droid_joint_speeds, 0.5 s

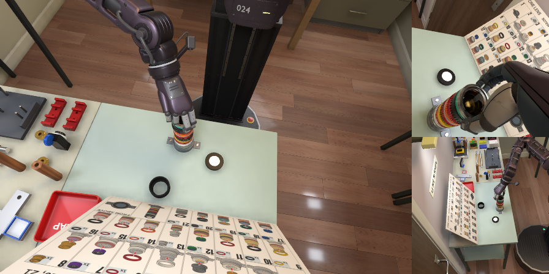R joints 114 61 -124 131 63 -42 45, 429 -135 153, 0 0 -100, 80 60 0, 51, tips 13 6 105, 20 71 105, 5 69 106, -8 34 55, -18 33 50. Torso joints 665. Base. Camera 712 -69 621, -46 0 -89, -16 98 8

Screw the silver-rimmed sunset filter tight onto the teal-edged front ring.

[-0.21, -0.24, 0.26, 0.24, -0.50, -0.97, 1.58, 0.58, 0.000, 0.016, -0.002, -0.002, -0.010, 0.000, 0.000, -0.012, -0.002, 0.000, 0.000, -0.007, 0.002, 0.000, -0.006, 0.000, 0.000, 0.000, 0.000]
